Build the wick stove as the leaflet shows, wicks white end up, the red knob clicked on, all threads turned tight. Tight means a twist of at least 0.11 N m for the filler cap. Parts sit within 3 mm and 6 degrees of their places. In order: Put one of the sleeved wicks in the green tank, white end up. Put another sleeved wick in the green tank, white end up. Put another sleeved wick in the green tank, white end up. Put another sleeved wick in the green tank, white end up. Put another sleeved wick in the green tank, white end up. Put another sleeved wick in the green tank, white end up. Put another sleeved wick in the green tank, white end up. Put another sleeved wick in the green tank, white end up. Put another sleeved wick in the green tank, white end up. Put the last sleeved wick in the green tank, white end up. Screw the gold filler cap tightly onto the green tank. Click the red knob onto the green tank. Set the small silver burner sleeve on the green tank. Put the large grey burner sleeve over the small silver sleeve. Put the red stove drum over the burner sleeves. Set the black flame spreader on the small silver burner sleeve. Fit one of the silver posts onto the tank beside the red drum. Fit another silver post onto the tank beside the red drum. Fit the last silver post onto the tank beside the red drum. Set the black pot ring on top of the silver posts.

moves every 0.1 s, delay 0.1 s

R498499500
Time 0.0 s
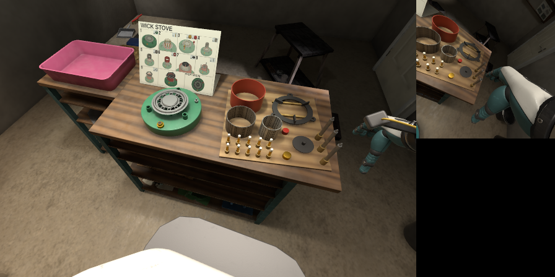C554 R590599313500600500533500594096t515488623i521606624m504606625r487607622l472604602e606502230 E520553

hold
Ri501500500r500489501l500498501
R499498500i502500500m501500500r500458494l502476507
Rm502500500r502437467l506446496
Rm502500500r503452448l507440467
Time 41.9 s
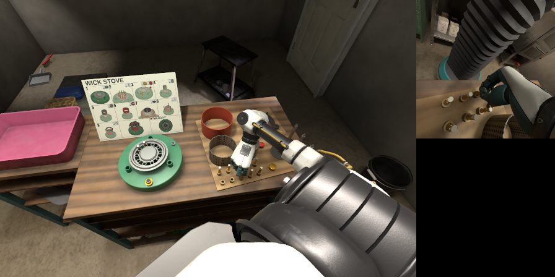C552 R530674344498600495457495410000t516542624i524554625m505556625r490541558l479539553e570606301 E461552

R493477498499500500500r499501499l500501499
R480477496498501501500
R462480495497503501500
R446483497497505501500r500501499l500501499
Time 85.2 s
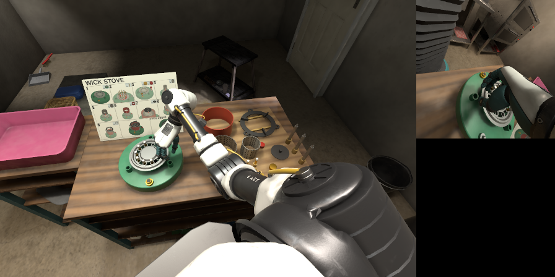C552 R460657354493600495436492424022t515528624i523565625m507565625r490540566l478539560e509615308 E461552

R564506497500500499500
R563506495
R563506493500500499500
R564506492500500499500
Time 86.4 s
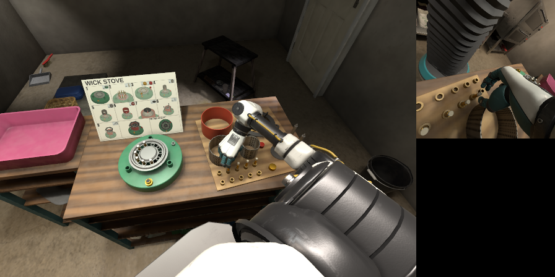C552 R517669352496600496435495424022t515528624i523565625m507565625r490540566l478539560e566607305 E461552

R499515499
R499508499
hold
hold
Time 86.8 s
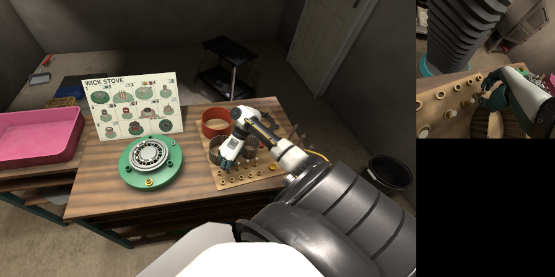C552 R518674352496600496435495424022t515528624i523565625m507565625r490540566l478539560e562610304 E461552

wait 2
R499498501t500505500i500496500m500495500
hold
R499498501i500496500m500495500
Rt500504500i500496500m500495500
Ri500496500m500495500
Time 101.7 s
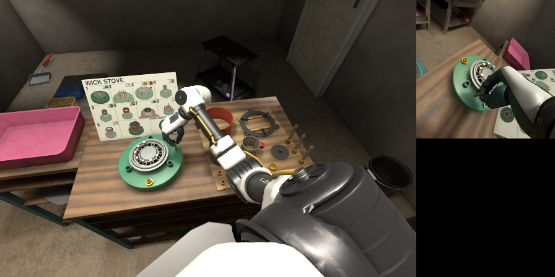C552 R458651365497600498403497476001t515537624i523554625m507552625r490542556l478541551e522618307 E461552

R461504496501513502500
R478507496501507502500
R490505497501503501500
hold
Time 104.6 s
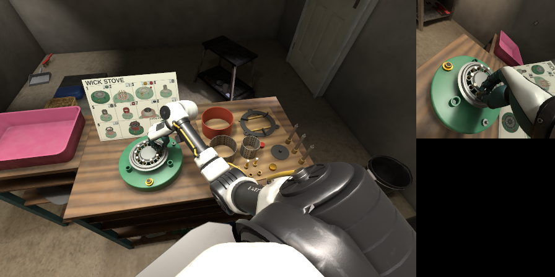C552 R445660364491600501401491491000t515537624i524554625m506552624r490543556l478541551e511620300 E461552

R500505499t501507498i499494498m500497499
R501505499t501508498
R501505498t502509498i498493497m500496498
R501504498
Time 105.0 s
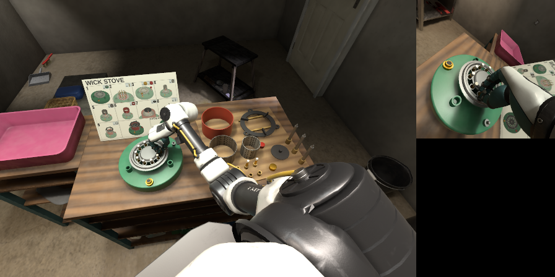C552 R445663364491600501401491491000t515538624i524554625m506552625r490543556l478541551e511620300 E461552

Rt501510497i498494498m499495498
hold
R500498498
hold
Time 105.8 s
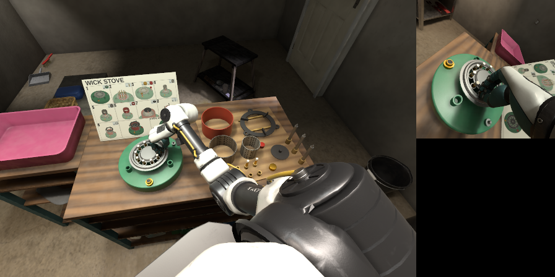C552 R445663364491600500401491491000t515541623i524555626m505549624r490543556l478541551e510620300 E461552

Rm500498499l500500501
Rt501501499i499499499m501504500r500499502l500500503
Rt501493500i500505499m501511501r500498506l501498507
Rt500490501i500507499m501513501r500498508l501498504
Rt500491501i500506499m501512502r500499507l500499502
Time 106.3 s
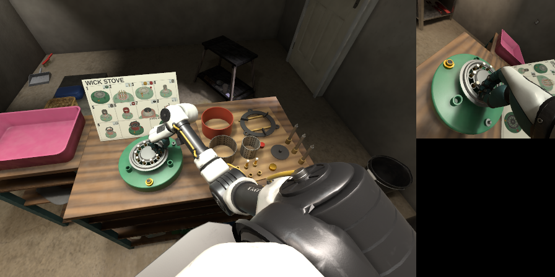C552 R445663364491600500401491491005t515537623i524559625m506555624r490541561l478540556e510620300 E461552

Rt500494501i499504500l500500502
Rt500496501m500501501
Rt500497501i500500501m500499500
R501495499t500497501l500500501
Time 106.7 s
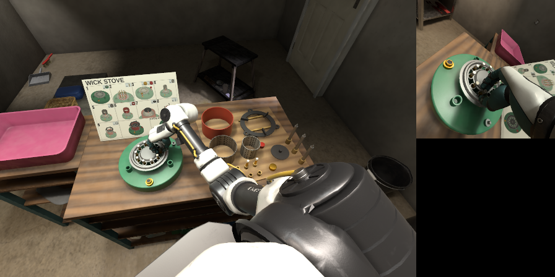C552 R445663364491600501401491491017t515532624i524563625m507564626r490541566l478540558e510620300 E461552

R501487498
R504480499501499500500t500497500i500502500m500502500l501500501
R511478499501497500500t500499500
R525482499500493500500
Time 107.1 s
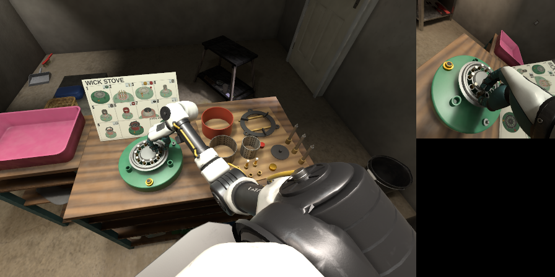C552 R446659364491600501401491490021t515528625i524564626m507564625r490541566l479539559e512620300 E461552

R542489498500488500500
R555496498500484499500
R562501497500482498500
R564503496500481498500
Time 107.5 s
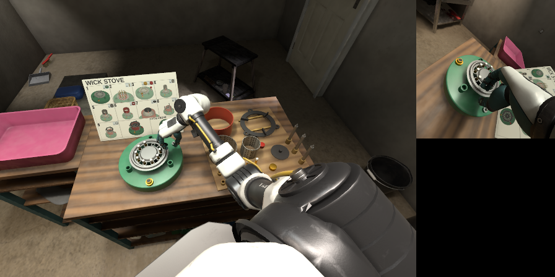C552 R459655364491600500403492478022t515528625i524565626m507565625r490541566l479540559e524620304 E461552

R564504495500482498500
R563504495500483498500
R563506494499484498500
R563506494499484498500
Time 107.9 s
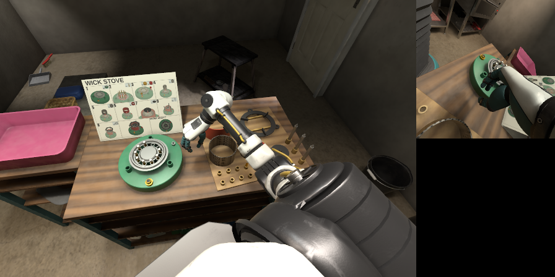C552 R487657363494600499412495453022t515528625i524565626m507565625r490541566l479540559e549613308 E461552

R563506494499485499500
R564506494499485499500
R563507493499487499500
R562507492499488499500
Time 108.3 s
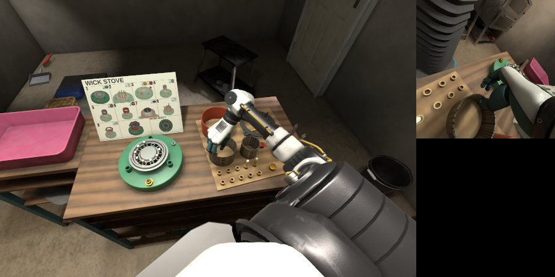C552 R511661361496600497423495436022t515528625i524565626m507565625r490541566l479540559e565604309 E461552

R561507492500489500500
R554509493500490500500
R540512495500493500500
R524514496500495500500
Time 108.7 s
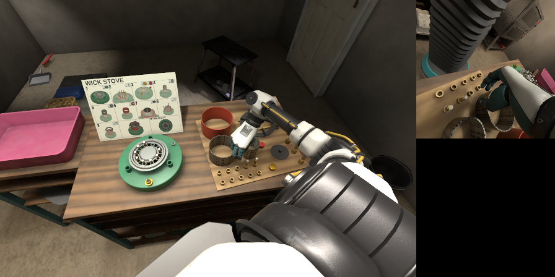C552 R531664358496600497432495427022t515528625i524565626m507565625r490541566l479540559e574597309 E461552

R510516498
R502517499
R498517499
R499513499
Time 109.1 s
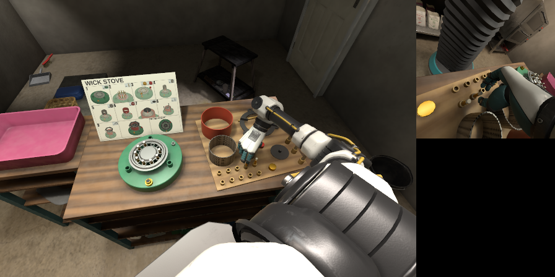C552 R538671358496600496435495424022t515528625i524565626m507565625r490541566l479540559e571600308 E461552

R499507499
hold
hold
hold
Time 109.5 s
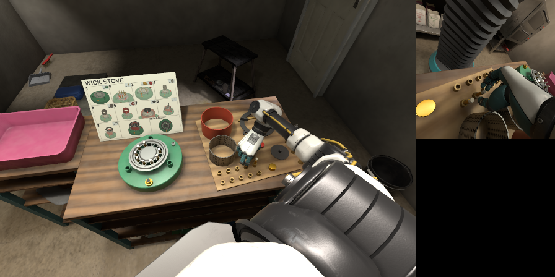C552 R537674358496600496435495424022t515528625i524565626m507565625r490541566l479540559e569602308 E461552

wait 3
R499498500
hold
R499498500
hold
hold
Rt500507500i500494500m500495500
R499499500
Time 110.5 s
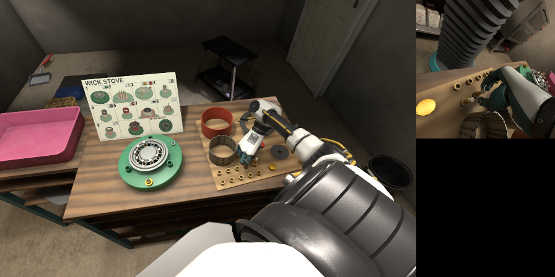C552 R538674358496600496435495424022t515528625i524565626m507565625r490541566l479540559e569602308 E461552

Rt500507500i500493500m500494500
Rt500506500i500493500m500494500
Rt500506500i500493500m500494500
Rt500506499i500493499m500494499
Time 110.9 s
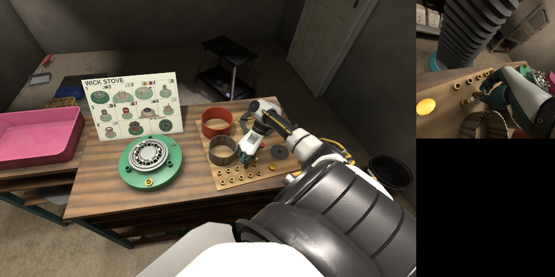C552 R537674358496600496435495424005t515537625i524556626m507557626r490541566l479540559e569602308 E461552

Rt500504499i499497499m499498499
Rt501508497i498497498m499497498r500500499l500500499
Rt501513495i498496498m499495497r500500497l500500497
Rt501513495i499494498m500494497
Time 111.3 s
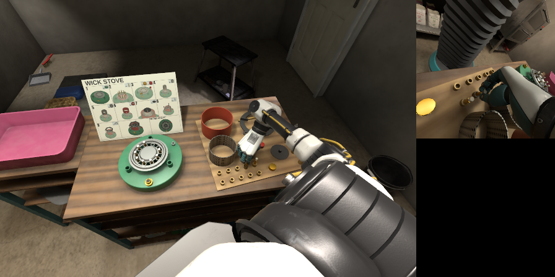C552 R537674358496600496435495424001t515539625i524554626m506556625r490541565l479540559e569602308 E461552

Ri499493498r500500497l501500498
Rm500493497r500500497l501501498
Rl500500498
Rr500500497l500500498
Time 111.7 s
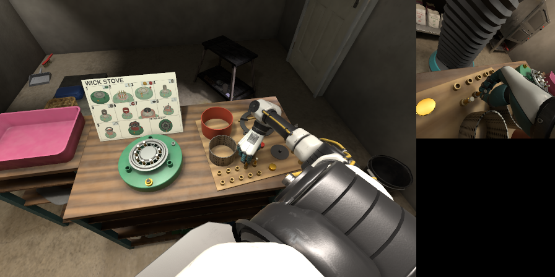C552 R537674358496600496435495424000t515540624i524553626m506555625r490541561l479540555e569602308 E461552

hold
Rr500501497l500501498
hold
R500493499
R500484499r499501498l500501498
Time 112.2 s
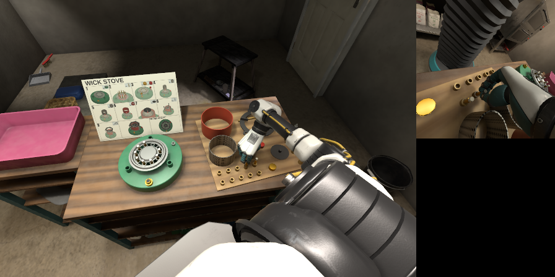C552 R537674358496600496435495424000t515540624i524552626m506556625r490541558l479541552e569602308 E461552

R497475499499500500500
R493469498
R482464499498501500500
R469460500497501500500
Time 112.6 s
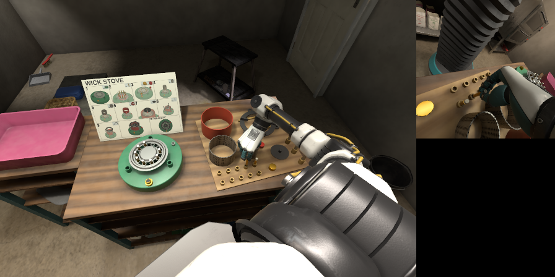C552 R536667358496600496435494424000t515541624i524552626m506556625r490542556l478542551e573598309 E461552

R455461502496502500500
R447466504497503499500
R442474508499506499500
R439480512501508499500
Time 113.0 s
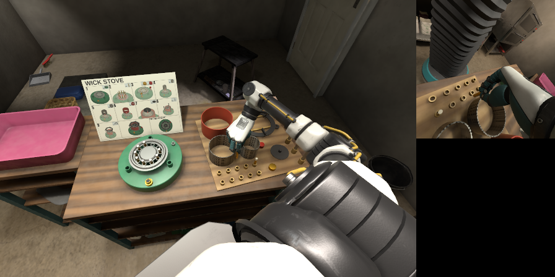C552 R522653359497600492434492426000t515541624i524552626m506556625r490542556l478542551e570598312 E461552

R439487515502509500500t499510497r500501500
R438491516503511501500
R439495516503512501500
R438497515503513501500
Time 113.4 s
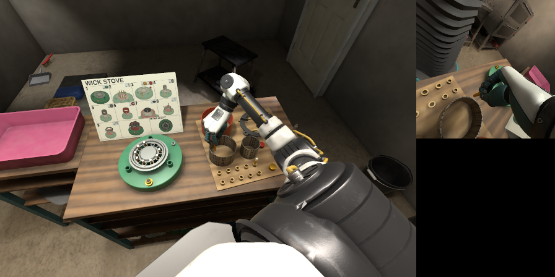C552 R496647365496600495424494435000t515540624i524552625m506556625r490543556l478542551e546608316 E461552

R437499513502513501500
R438501511502513500500
R438502509502512500500
R437503506502512500500
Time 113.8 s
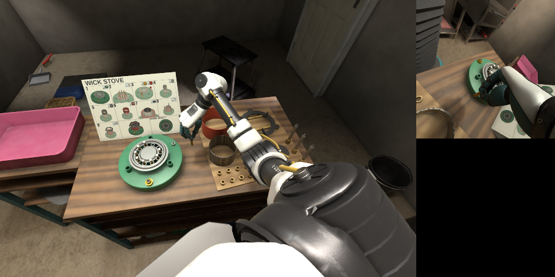C552 R475647370495600497415494448000t515540624i524552625m506556625r490543556l478542551e529610316 E461552

R438504503501511500500
R440505500501511500500
R449506498501509500500
R461508497501507500500
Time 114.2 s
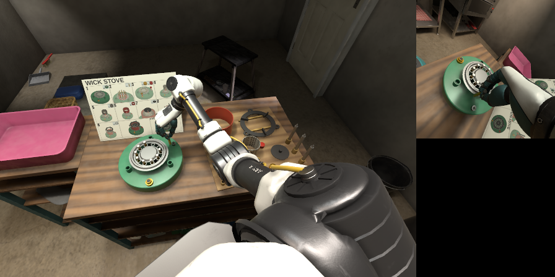C552 R452649372495600498408495461000t515540624i524552625m506556625r490543556l478542551e509609315 E461552

R477507497
R490504498
hold
hold
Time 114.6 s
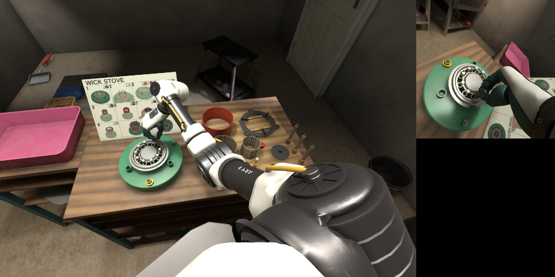C552 R441652372495600499406495466000t515540624i524552625m506556625r490543556l478542551e501608313 E461552

hold
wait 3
R500499498
hold
hold
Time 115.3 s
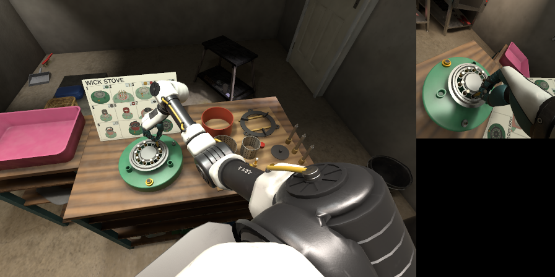C552 R441652372495600499406495466000t515540624i524552625m506556625r490543556l478542551e500608313 E461552

R500498498
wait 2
Ri498496498m499492496
R502500498502500502500
R503501498504500504500
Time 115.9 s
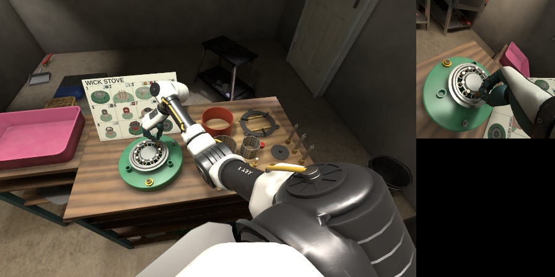C552 R441652371495600499406495466000t515540624i524552625m506555625r490543556l478542551e500608313 E461552

R503503498504500504500
R501503498
R500505498
R499505498
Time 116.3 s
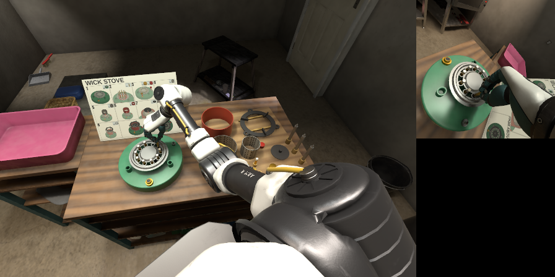C552 R441654371491600503406492466000t515540624i524552625m505555625r490543556l478542551e503611311 E461552

R499505499
R499504499
R500504499
R500504498
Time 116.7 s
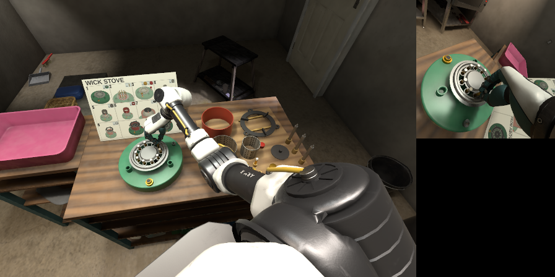C552 R441657371491600503406492466000t515540624i524552625m505555625r490543556l478542551e503611311 E461552

R500504498
R500504499t498510496
R500504499
R500504499
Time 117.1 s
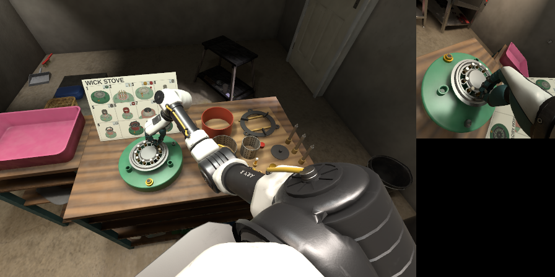C552 R441659371491600503406492466000t514540624i524552625m505555625r490543556l478542551e503611311 E461552

R500505499
R500505498t498506498i499498499m501495497
R500504498
R500504498m500495498
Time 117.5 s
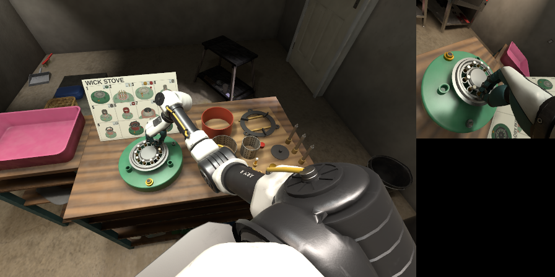C552 R441661371491600503406492466000t514540624i523553625m506556625r490543556l478542551e503610311 E461552

R500505499
R500504499
Rt500507498m500493497
hold
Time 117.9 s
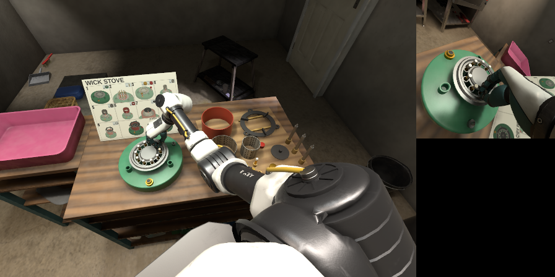C552 R441663371490599503406492466000t513540624i523552625m506556625r490543556l478542551e502610311 E461552

Rt500508497i500497499
R500500499t500509497m500492496
Rt500510496i499496499
hold
Rt500505498i499498499m500496498
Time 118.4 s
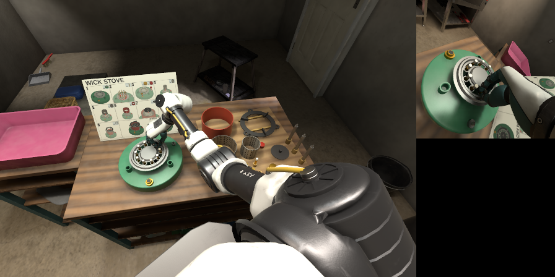C552 R441664372491600503406492466000t514540624i524552625m506555625r490543556l478542551e502610311 E461552

Rt500500501i500501500m499500500
Rt500498500i500503500m500502500
Rt500496500i500505500m500504500
Rt500492500i501510500m500508500r500499502l500499501
Rt501492500i500510500m500508500r500499504l501498505
